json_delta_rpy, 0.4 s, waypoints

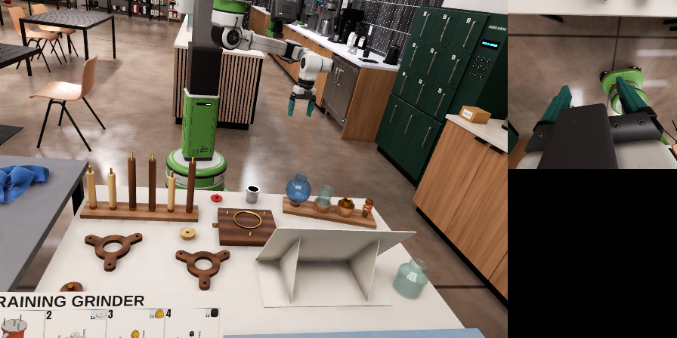R 593 309 345, 0 0 -100, 1 -100 0, 86. Base. Camera 1920 -445 818, -81 35 -47, 32 94 15

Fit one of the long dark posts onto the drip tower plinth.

{"arm": {"position": {"x": 64.6, "y": -137.0, "z": -29.0}, "rotation": {"roll": 0.1, "pitch": -0.3, "yaw": 4.7}, "grip": 0.53}}
